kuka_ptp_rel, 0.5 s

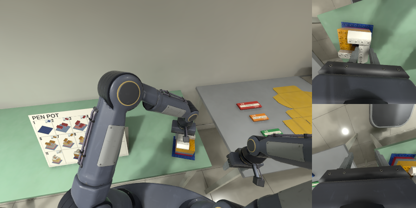R joints 7 10 -19 135 -30 30 -3, 278 -324 114, 0 0 -100, -5 100 0, 66. L joints -33 56 9 91 -30 50 57, 411 -88 107, 0 0 -100, 7 100 0, 31. Torso joints 506. Base. Camera 51 7 759, 67 7 -74, 10 -99 0

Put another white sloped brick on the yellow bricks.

R: PTP_REL {A1 -0.01, A2 0.04, A3 0.04, A4 -0.09, A5 0.07, A6 0.09, A7 -0.02}
L: PTP_REL {A1 -0.03, A2 0.72, A3 -0.31, A4 0.18, A5 -0.22, A6 -0.90, A7 0.23}
L: GRIP(0.0)
